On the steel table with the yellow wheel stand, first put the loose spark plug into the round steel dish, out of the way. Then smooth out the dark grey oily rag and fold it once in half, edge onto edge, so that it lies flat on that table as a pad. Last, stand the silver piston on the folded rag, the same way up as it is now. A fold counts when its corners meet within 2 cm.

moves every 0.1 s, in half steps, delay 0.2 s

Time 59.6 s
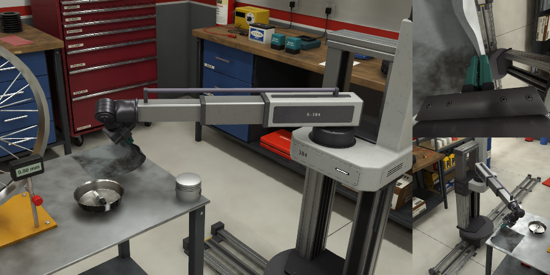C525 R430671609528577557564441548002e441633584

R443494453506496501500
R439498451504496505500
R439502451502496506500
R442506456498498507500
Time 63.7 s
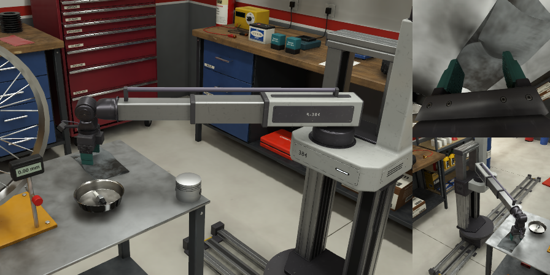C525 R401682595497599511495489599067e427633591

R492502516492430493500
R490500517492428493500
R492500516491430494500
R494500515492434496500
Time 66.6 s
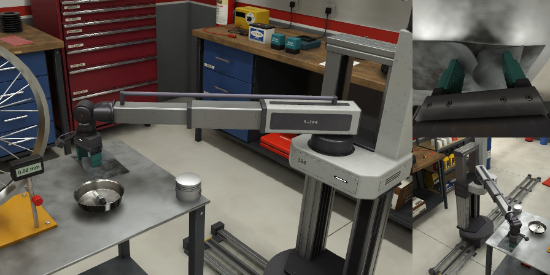C525 R398690600500600500423500564067e423641600

hold
R500502500500500500508
R498502501500500500515
R495500504
R494500505500500500521
R494500505
R495502506500500500512
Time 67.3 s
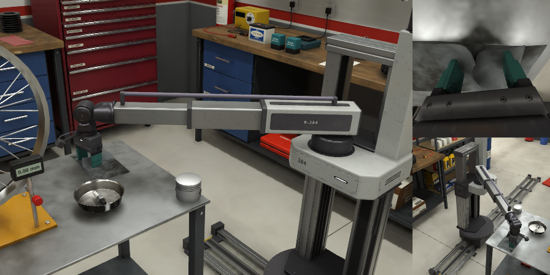C525 R398690600500600500423500564078e423641600

R493502508
R494500505
R494500505
R494500505
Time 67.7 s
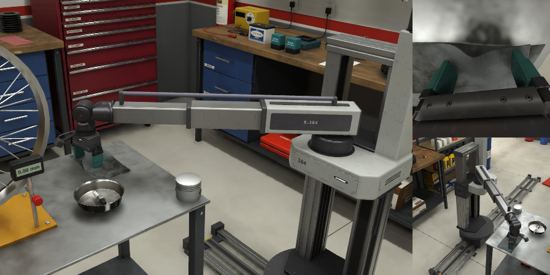C525 R397690601500600500423500564094e422641601

hold
hold
hold
R499496498
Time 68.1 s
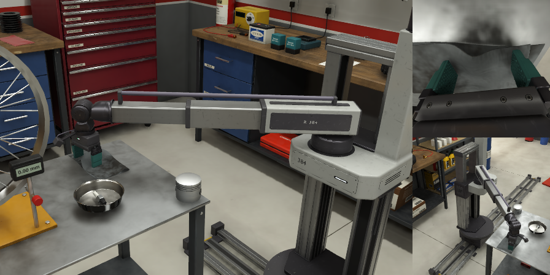C525 R396690602500600500423500564094e421641602

R499484498e500484500
R500470500e500470500
R500462500e500462500
R500468500e500470500
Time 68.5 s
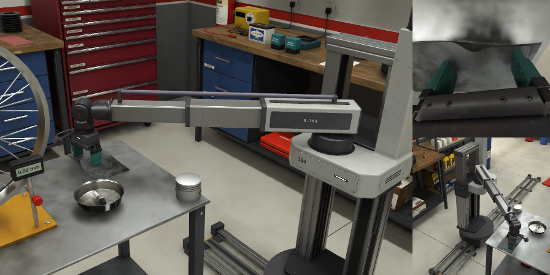C525 R396687602500600500423500564094e421638602

hold
hold
hold
hold
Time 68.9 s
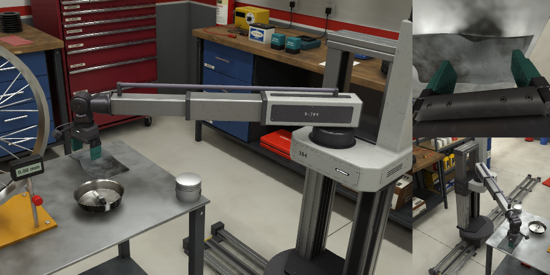C525 R396683602500600500423500564094e421634602

R504500495
R519500476
R537500455
R547500445
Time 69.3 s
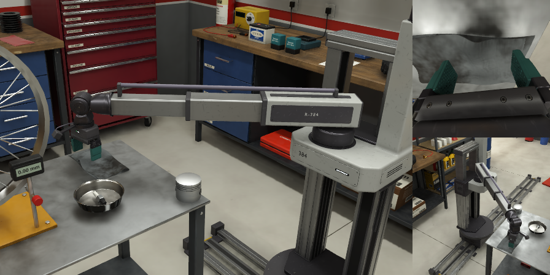C525 R397683600500600500423500564094e422634600

R544500448
R527500465
hold
hold
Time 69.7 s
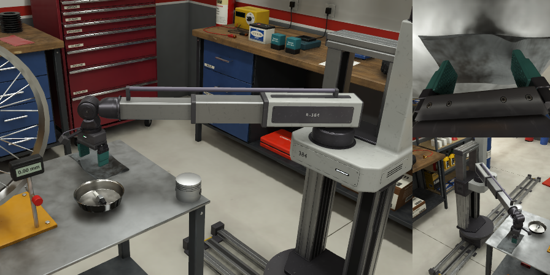C525 R405683590500600501423499564094e431634592

hold
hold
R500504500
R500516500e500516500
R500530500e500530500
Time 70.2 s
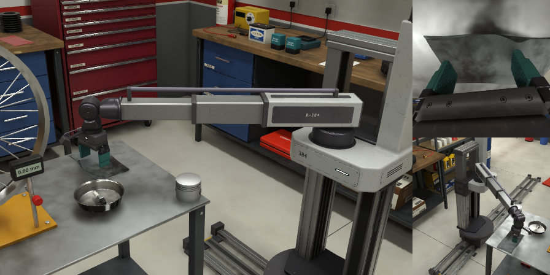C525 R405683590500600500423500564094e430634591

R500536500e500536500
R500528500e500528500
hold
hold
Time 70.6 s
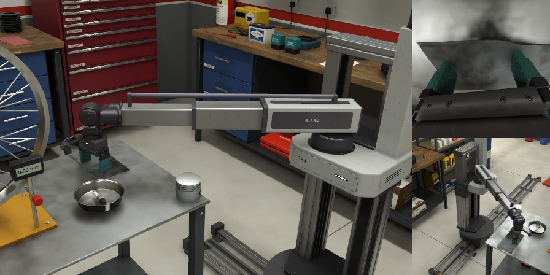C525 R405690590500600500423500564094e430641591

hold
hold
hold
R500492500e500492500
R500478500e500478500
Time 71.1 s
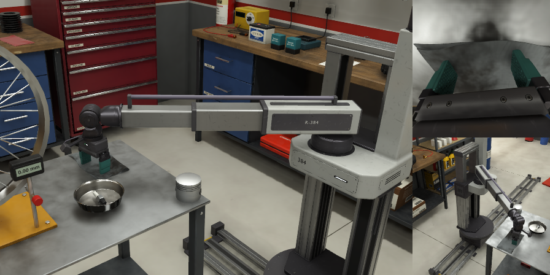C525 R405689590500600500423500564094e430641591

R500460500e500464500
R500448500e500454500
R500440500e500452500
R500440500e500454500
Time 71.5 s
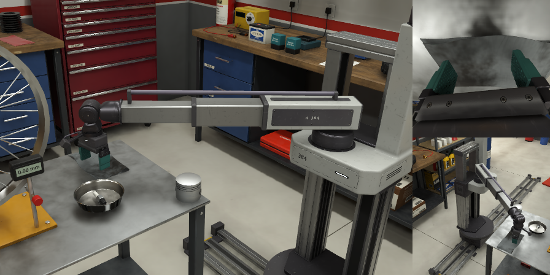C525 R405681590500600500423500564094e430634591

R500442500e500454500
R500448500e500454500
R500462500e500462500
hold
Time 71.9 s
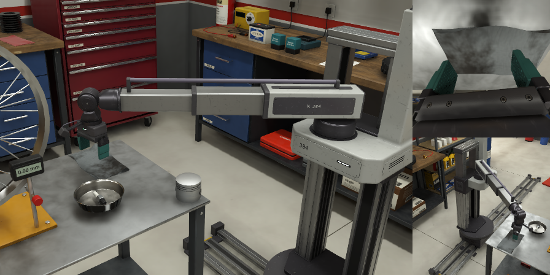C525 R405673590500600500423500564094e430624591

hold
hold
hold
hold
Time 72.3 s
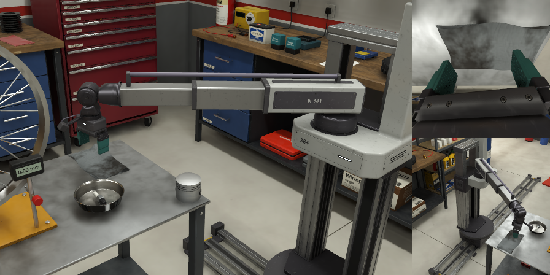C525 R405670590500600500423500564094e430622591

R540500480
R581500458
R602498447
R599500449
R598500447
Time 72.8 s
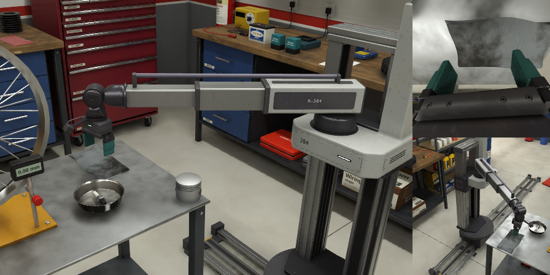C525 R416670585499600500423499564094e444622586

R601500448
R598500447
R597500450
R599500449
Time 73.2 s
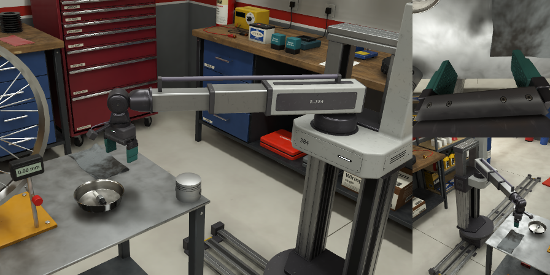C525 R439670573499600500423499564094e464622577

R601500448
R598500447
R596500449
R598500447
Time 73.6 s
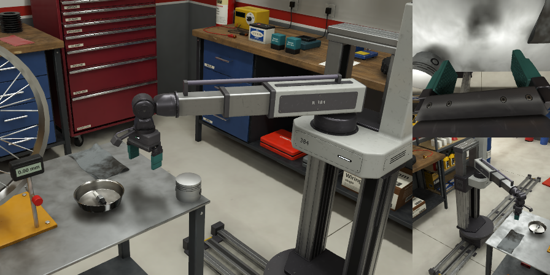C525 R458670564499600501423499564094e484622568

R601500448
R601500448
R591500452
R557500470
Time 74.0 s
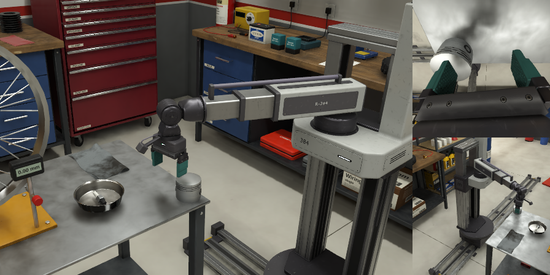C525 R478670553499600501423499564094e505622560

hold
hold
R497500500
hold
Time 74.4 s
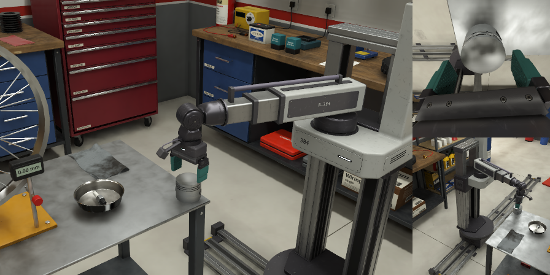C525 R488670548500600500423499564094e511622558

R500500500
R500502500
R500510500e500510500
R500526500e500526500
R500542500e500540500
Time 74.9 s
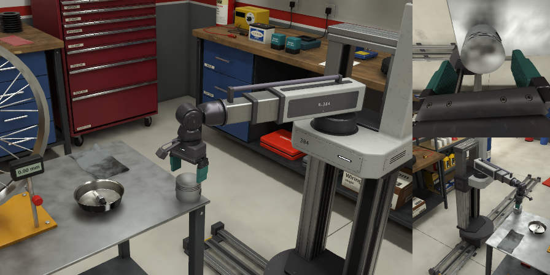C525 R488671548500600500423500564094e511622558

R500550500e500546500
R500548500e500546500
R500538500e500538500
R500520500e500520500
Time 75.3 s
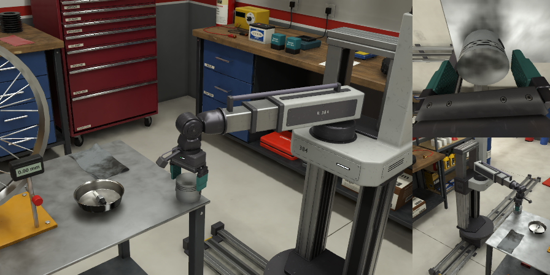C525 R488680548500600500423500564094e511631558

hold
hold
R500498500500500500466
hold
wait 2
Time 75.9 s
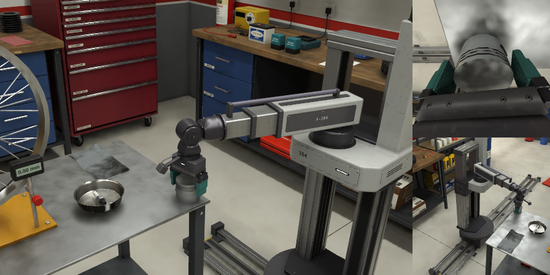C525 R488683548500600500423500564094e511634558

hold
hold
hold
hold
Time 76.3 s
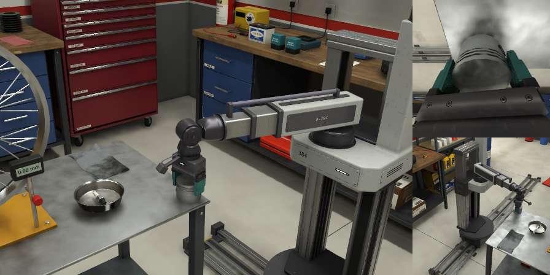C525 R488683548500600500423500564078e511634558

R500496500
R500484500e500484500
R500468500e500468500
R500460500e500460500
R500462500e500464500
R500476500e500478500
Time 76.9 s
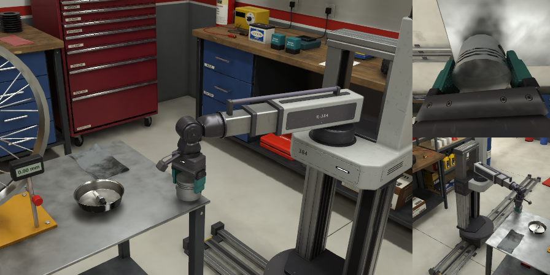C525 R488678548500600500423500564078e511629558

Re500494500
hold
hold
hold
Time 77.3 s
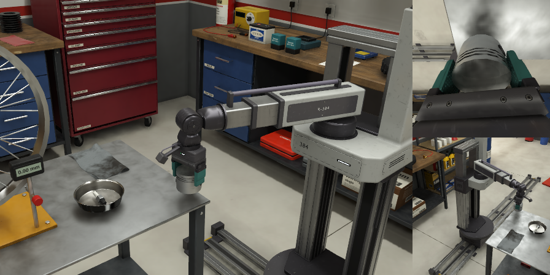C525 R488674548500600500423500564078e511626558

R465500523
R429500545
R410500557
R410500557
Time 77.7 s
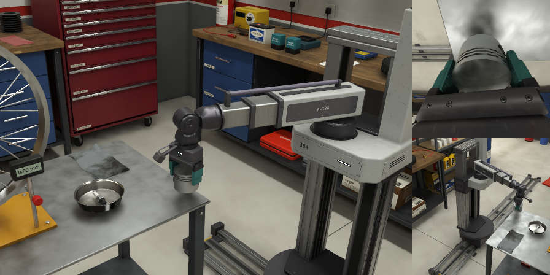C525 R481674552500600500423500564078e505626561

R412500555
R410500557
R412500555
R410500557
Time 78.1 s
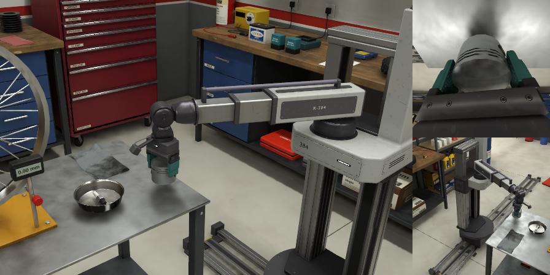C525 R460674565500600500423500564078e487626570

R410500557
R410500557
R413500554
R414500556
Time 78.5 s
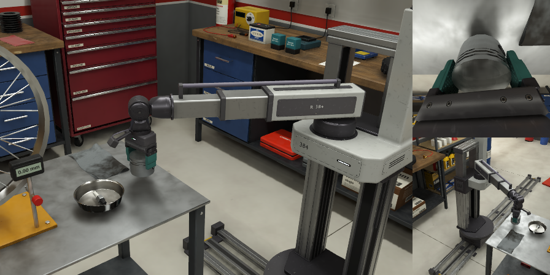C525 R444674575500600500423500564078e469626579

R413500557
R410500557
R410500557
R412500555
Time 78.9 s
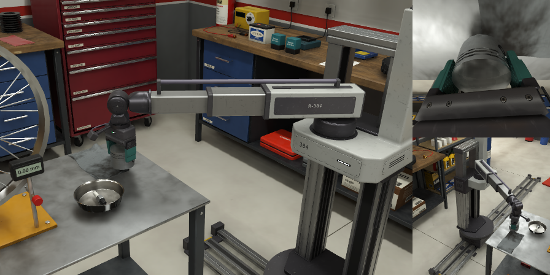C525 R423674588500600500423500564078e450626589

R413500554
R418500551
R448500534
hold
